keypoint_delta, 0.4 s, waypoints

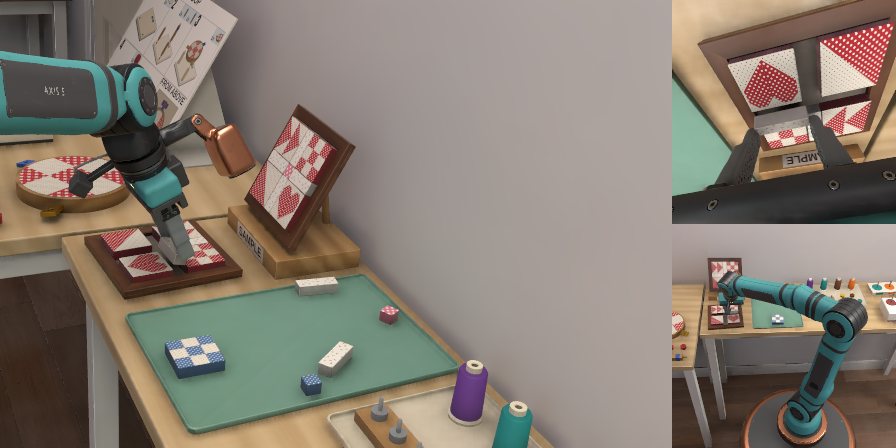R -167 584 1139, 32 93 19, -52 0 86, 56. Camera 635, 4 43 90, 100 -9 0

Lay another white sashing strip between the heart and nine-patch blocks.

R497508498506497508510497500
